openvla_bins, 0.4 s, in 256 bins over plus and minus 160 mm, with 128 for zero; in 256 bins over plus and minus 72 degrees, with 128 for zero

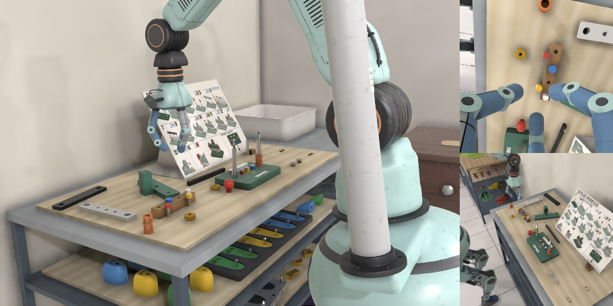R -129 -19 1095, 4 97 25, -59 -17 79, 33, tips 0 -25 147, 21 12 146, -21 13 147. Base. Camera 441, -3 -97 -25

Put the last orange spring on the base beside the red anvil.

128 128 128 128 128 128 60 128 128 128 128 128 128 128 128 128 128 174 128
